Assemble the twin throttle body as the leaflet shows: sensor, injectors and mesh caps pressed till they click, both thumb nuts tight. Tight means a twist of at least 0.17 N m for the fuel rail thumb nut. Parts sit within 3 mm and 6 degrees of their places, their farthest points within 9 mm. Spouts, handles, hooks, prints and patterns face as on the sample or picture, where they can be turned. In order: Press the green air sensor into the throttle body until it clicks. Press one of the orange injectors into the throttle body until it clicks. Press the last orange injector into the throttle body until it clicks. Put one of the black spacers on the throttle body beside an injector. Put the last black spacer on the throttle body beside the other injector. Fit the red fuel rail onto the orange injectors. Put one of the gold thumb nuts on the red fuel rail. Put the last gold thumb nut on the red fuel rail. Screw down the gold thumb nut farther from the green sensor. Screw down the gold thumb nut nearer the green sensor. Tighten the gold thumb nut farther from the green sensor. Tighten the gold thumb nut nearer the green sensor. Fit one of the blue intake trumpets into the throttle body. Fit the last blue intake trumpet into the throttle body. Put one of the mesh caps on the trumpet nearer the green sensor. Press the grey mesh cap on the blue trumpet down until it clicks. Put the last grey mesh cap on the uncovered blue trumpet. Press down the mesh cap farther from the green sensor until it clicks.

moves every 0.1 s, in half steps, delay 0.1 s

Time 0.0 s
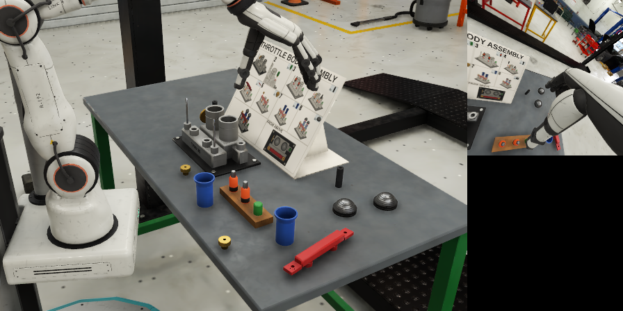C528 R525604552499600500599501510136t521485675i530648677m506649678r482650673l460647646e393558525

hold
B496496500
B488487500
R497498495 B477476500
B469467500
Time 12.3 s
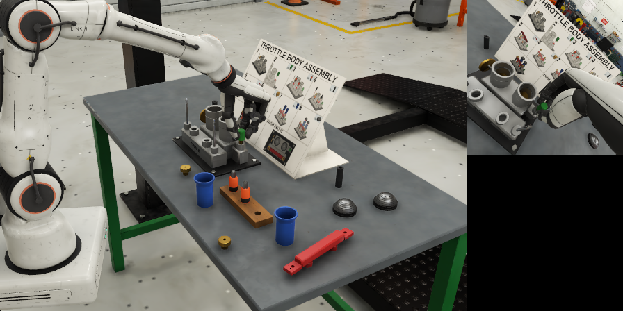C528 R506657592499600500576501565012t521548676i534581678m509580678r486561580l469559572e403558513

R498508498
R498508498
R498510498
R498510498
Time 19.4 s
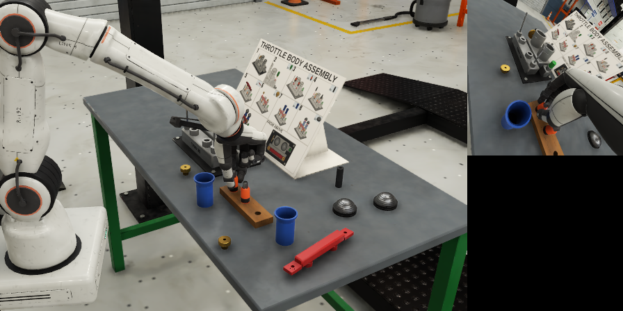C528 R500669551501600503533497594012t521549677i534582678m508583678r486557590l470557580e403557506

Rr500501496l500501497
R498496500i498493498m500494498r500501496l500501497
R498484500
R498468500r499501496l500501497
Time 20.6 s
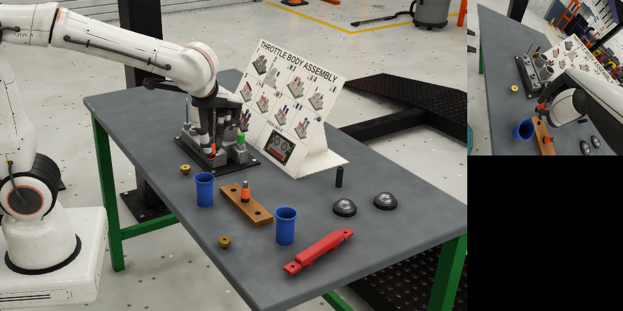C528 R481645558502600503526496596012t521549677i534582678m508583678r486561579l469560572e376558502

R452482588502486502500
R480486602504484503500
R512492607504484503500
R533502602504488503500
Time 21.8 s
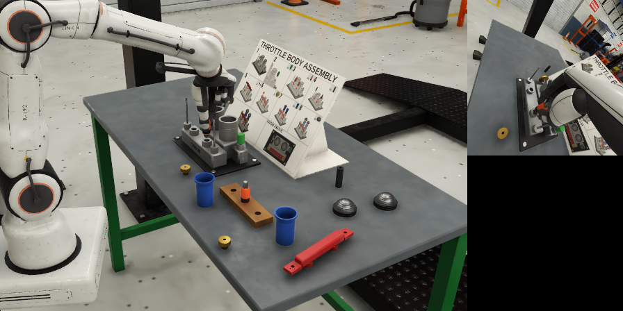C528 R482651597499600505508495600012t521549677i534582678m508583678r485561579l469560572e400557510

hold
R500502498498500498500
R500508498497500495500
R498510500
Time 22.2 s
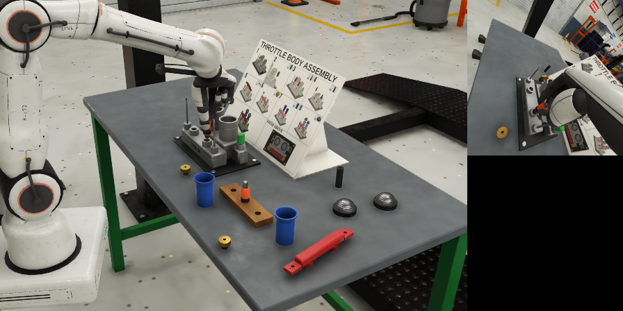C528 R482651597500600504508496600012t521549677i534582678m508583678r485561579l469560572e400557510

R498508498
R500506498
R500508498
R498508498
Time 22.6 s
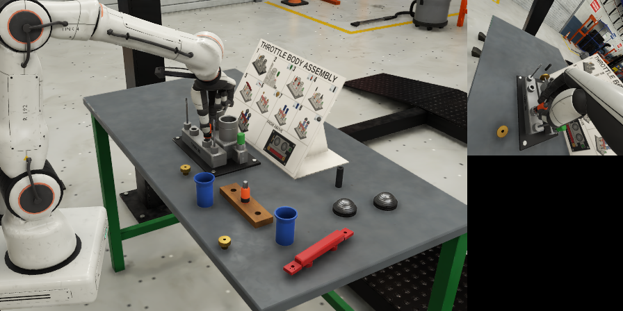C528 R482654597501600504508496600012t521549677i534582678m508583678r485561579l469560572e400557510

R498508498
R498508498
R498508498
R500508498
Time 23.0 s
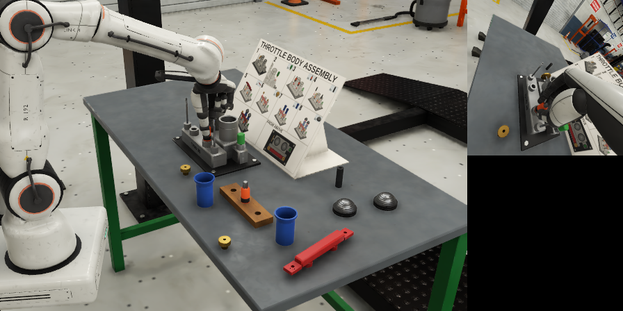C528 R482656597501600504508496600012t521549677i534582678m508583678r485561579l469560572e400557511

R500510498
R500498498
hold
hold
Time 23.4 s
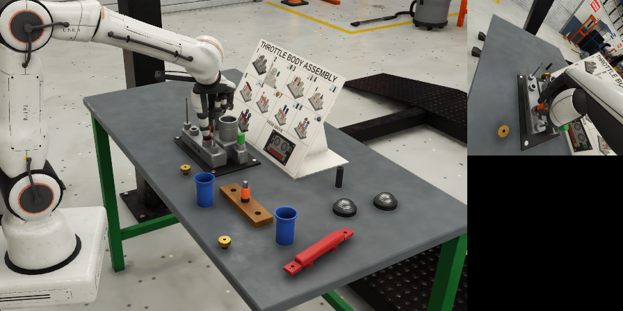C528 R482656597501600504508496600012t521549676i534582678m508583678r485561579l469560572e400557511

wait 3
R500502498t501521493i498489496m500490495r500499501l501499501
R500506498t503534486i497482493m499484491r500499502l501499502
R500510498t504541482i496479492m499481490r500500501l501499501
R500514498r500501499
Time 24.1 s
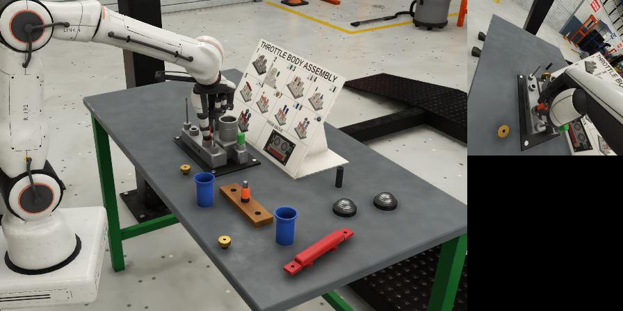C528 R482656597501600504508496600010t521550676i534582678m509582677r485560580l469559573e401557511

R500518498
R500522498l500501499
R500526500t505539483
R500530500
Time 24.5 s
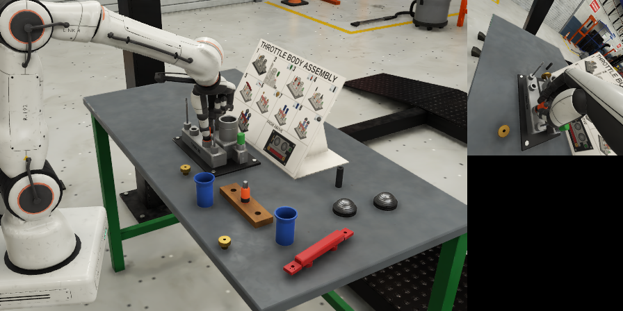C528 R482656596501600504508496600009t521551676i534582678m509581677r486561580l469559573e401557511

R502500500
hold
hold
hold
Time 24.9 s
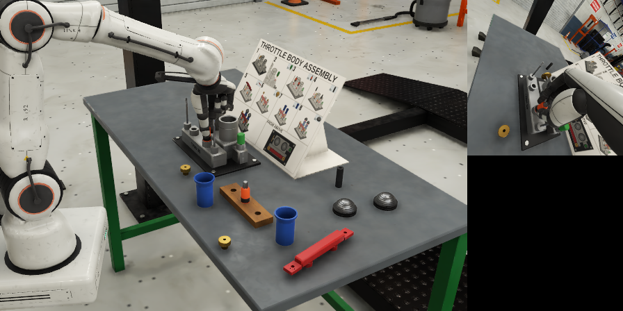C528 R482656597501600504508496600009t521551676i534581678m509581677r486561580l468560572e401557511

hold
hold
R500498498
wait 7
Rt504532487i496483494m499486493
Rt501513496i498494498m500494498
Rt500499500i500501500m500501500
Rt500499500i500501500
Rt500499500i500502500m500502500
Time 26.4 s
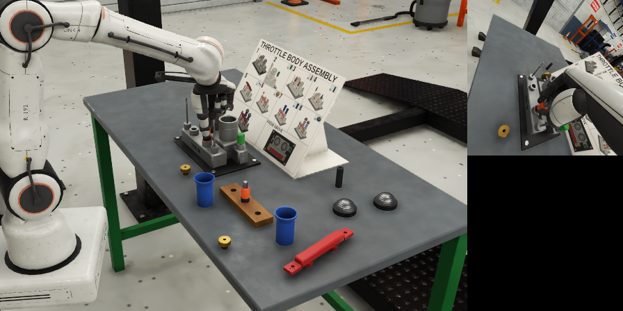C528 R482656596501600504508496600013t521548676i535584679m508583678r486561580l468560572e400557511

Rt500499500i500502500m500502500
Rt500496500i500505500m500505500r500499501l500499501
Rt500493500i499508499m500509500r500499502l501497504
Ri499506499m500506500r501497509l501496506
Rt500497500i499502500r500497507l501499506
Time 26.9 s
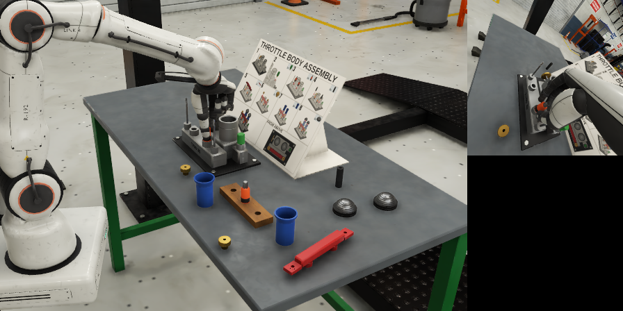C528 R482656596501600504508496600026t521543676i534590678m508590677r486560582l469557575e400557511

Rr500496506l501499504
Rt500501500r500498504l501500502
R498498498r500500503l500500502
Rr500500503l500500502
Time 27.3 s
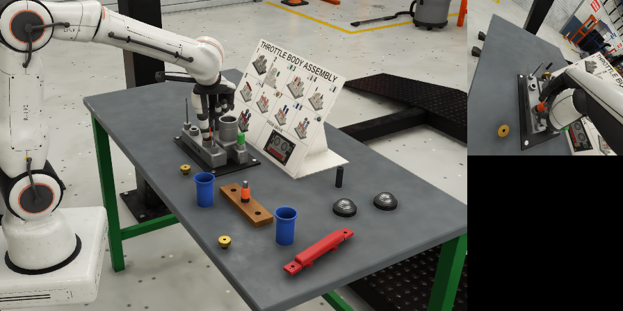C528 R482656596501600504508496600028t521542676i533591678m508591678r486555590l470556580e400557511

Rr500501502l500500502
R498498498t500497500i500502499m501502500r500501502l501500502
R498484498t500495500i500504499m501504500r500501502l501500502
R500466500t500496500i500504500
R500436500l500499502
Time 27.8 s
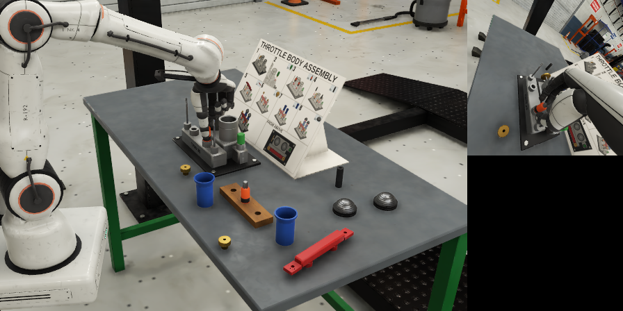C528 R482653597501600504508496600035t521538676i533594678m509594678r486557594l470556584e399557510

R499412496
R505402483500506500500
R511408467500514502500
R520436447500524502500
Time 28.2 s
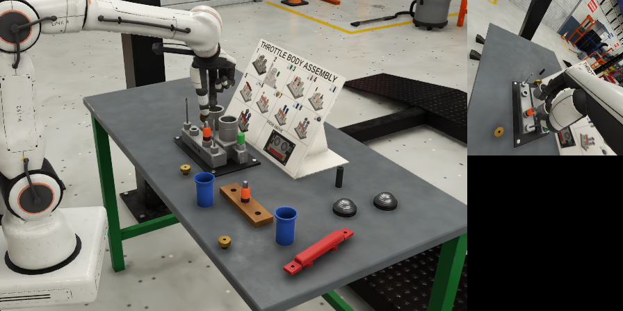C528 R483636595502600504511496599036t521538676i533595678m509595678r486557594l469555585e396557508

R529470430500532502500
R532496424500534502500
R533506420498536500500
R532512422498536500500
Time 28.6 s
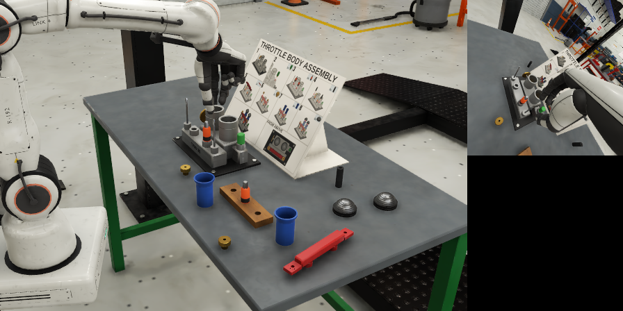C528 R489630580501600504534496594036t521538676i533595678m509595678r486557594l469555585e388557504

R532518422498536500500
R532522422498536500500
R532522422498534500500
R532526422498534500500
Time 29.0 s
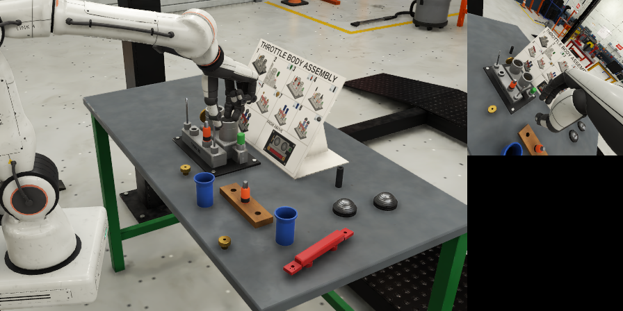C528 R496634563501600504559496581036t521538676i533595678m509595678r486557594l469555585e382557502

R532530422498536500500
R532536422496536499500
R532542426496534499500
R528558436498530498500
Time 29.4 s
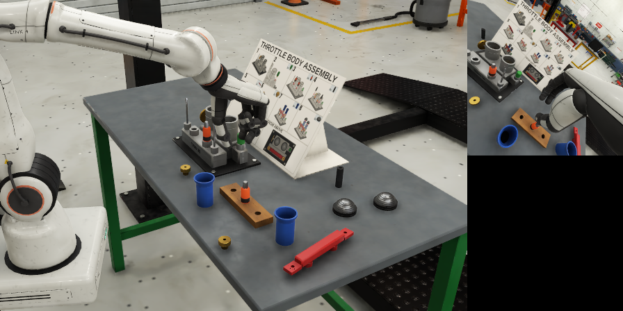C528 R505642545501600503580497560036t521538676i533595678m509595678r486557594l469555585e380557503

R520570450498522498500
R511564471498512500500
R504546488
R500526498
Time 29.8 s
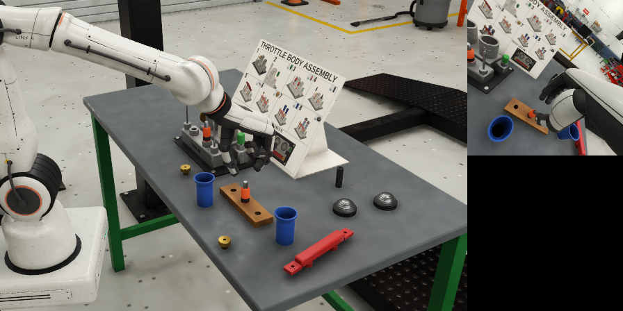C528 R508654538501600503586497551036t521538676i533595678m509595678r486557594l469555585e383557504

R498508500498500498500
hold
hold
R500510498498500500500
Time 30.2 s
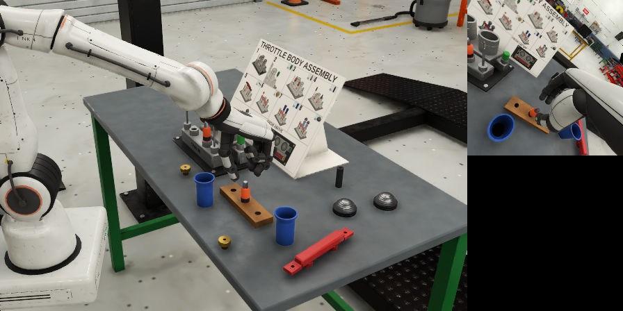C528 R508656538502600502586497551036t521538676i533595678m509595678r486557594l469555585e384557504

R500520498498500498500
R500532500
R498538500
R500540500
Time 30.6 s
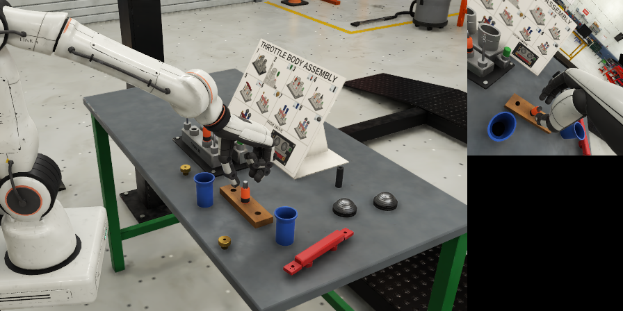C528 R508661538503600502586497551036t521538676i533595678m509595678r486557594l469555585e385557504

R500538498
R500528498
R498516500
R498506500
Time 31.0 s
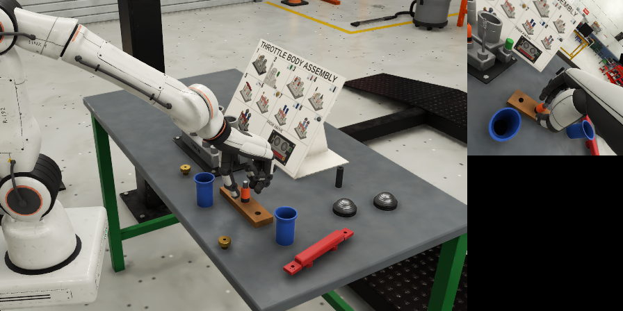C528 R508668538503600501586497551036t521538676i533595678m509595678r486557594l469555585e389557505

hold
hold
Rt500503500i500497500m500498500
Rt500505500i500495500m500496500
Ri500495500m500496500
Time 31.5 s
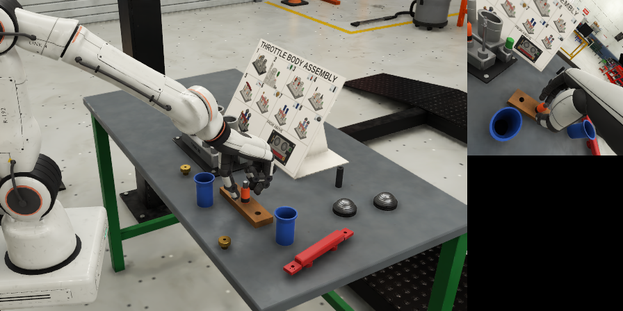C528 R508669538503600502586496551033t521539676i533594678m509594678r486557594l469555585e390557505

Rt500504500i500495500m500496500
Rt500503500i500495500m500496500
Rt500503500i500495500m500496500
Rt500504500i500495500m500495500
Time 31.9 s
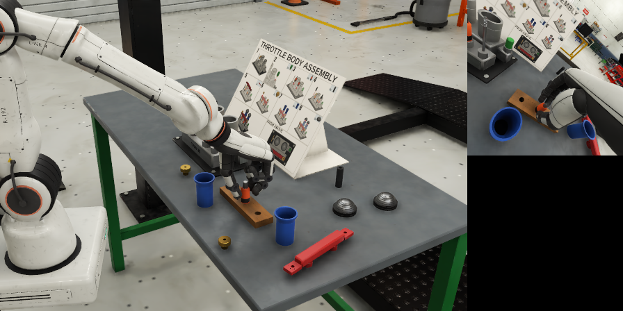C528 R508669538503600502586496551022t521544676i533587678m509589678r486557594l469555585e390557505

Rt500504500i500495500m500495500
Rt500504500i500495500m500495500
Rt500499500i500499500m500495500
Rt500502499i500498499m499500500
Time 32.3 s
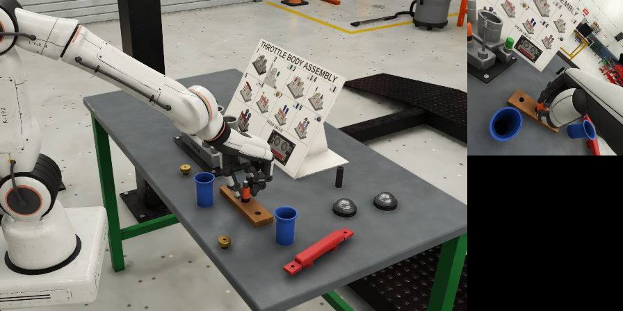C528 R508669538503600502586496551015t521547677i534583679m509583678r486557594l469555585e390557505

Rt501507498i499496499m499499499r500500498l501501498
Rt501511497i499495498m499498498r500500496l501501496
Rr500500496
Ri499495498m500497499r500500496l501501496
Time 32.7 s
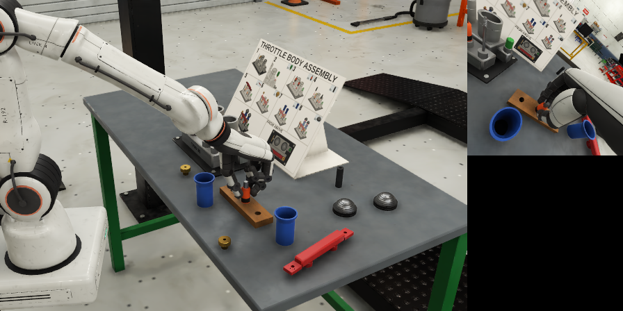C528 R508669538503600502586496551013t521548676i534582678m508583677r486557591l470556582e390557505

Rr500500496l501501496
Ri499494498r500500496
Rr500501496l500501497
Rt501509498r499501496l500501497
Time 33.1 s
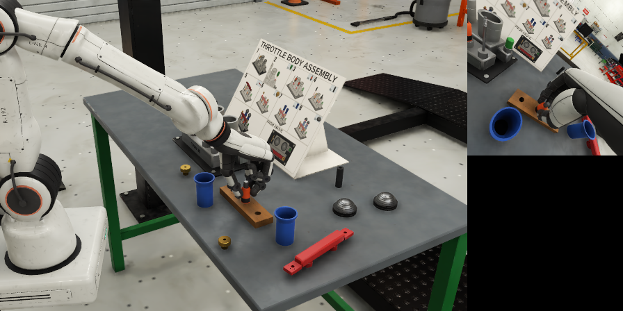C528 R508669538503600502586496551013t521548676i534582678m509583677r487557586l470557577e390557505

R500496498r499501496l500501497
R498484498m500496498r499501496l500501497
R498470500t501510497l500501497
R498452500r500502498l500501498
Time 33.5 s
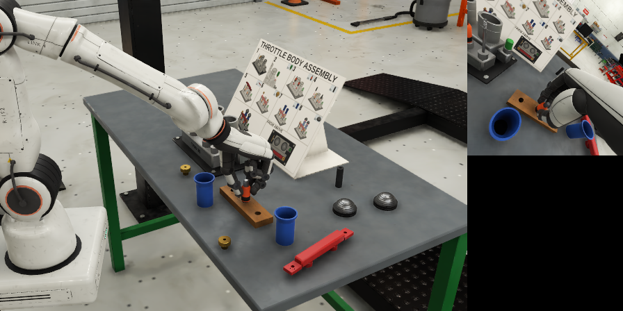C528 R508667538503600502586496551013t521548676i534582678m509582677r486558581l469559574e389557505

R496438501500502500500i499493498
R489418508500506500500t501511497r500502499
R477410519500510502500i498493498r499502499
R462424535500516502500
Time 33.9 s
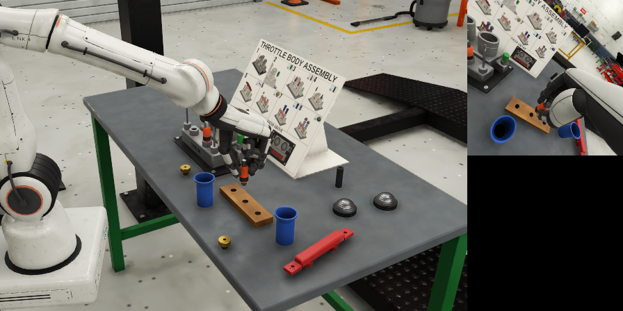C528 R506652539504600502588496548012t521549676i534582678m509582677r486560580l469560572e381557504

R450446547500522502500m500496498
R447460552500524500500
R449470555500524500500
R453478555500524502500
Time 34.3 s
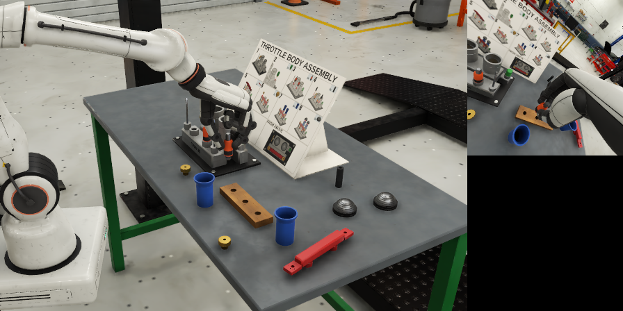C528 R496640549504600501594496533012t521549676i534582678m509582677r485561579l469560572e369559498

R454480562502526502500
R455482568502528500500
R454484574500530500500
R455484584502534502500
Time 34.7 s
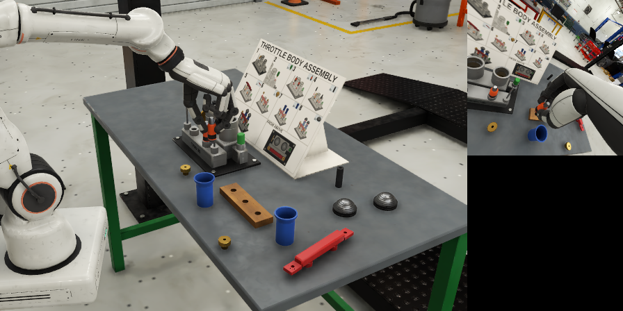C528 R485636563505600500599495513012t521549676i534582678m509582677r485561579l469560572e369560489

R457486593502536502500
R462492599502536502500
R466496600502534502500
R472500603501534504500
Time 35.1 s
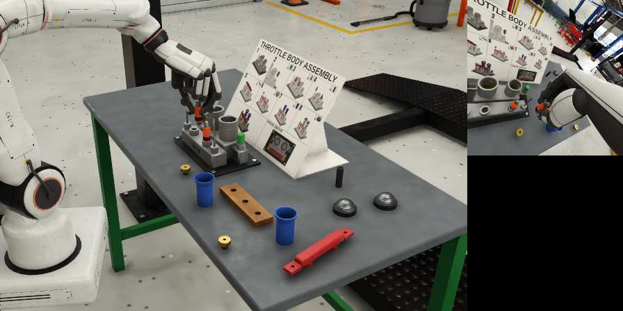C528 R476633584506600500599495485012t521549676i534582678m509582677r485561579l469560572e383557494

R478508604501536504500
R485520607499536504500
R491534600499532504500
R495560572502522502500
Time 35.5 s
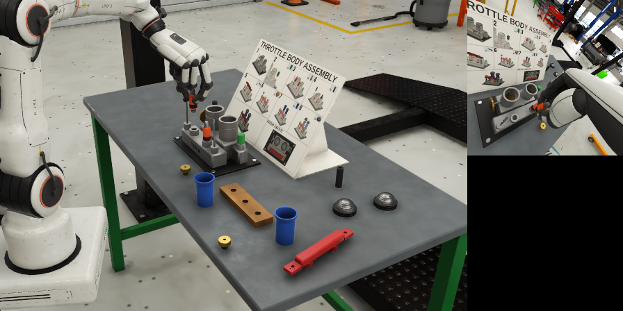C528 R472637609505600498590495456012t521549676i534582678m509582677r485561579l469560572e398559525

R499576542502514502500
R501566518
R501544504
R498522498
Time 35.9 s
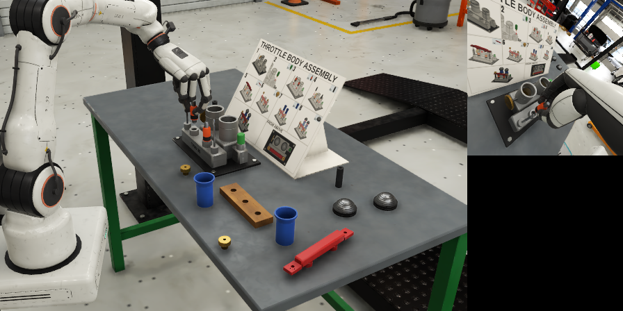C528 R471650616504600498587495451012t521549676i534582678m509582677r485561579l469560572e402562534

hold
hold
hold
R501500496
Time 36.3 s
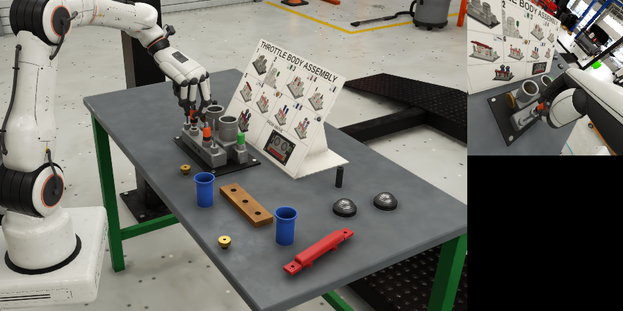C528 R471651616504600498587496451012t521549676i534582678m509582677r485561579l469560572e402562534

R501504496
R499508496500500502500
R498508498
R498508498
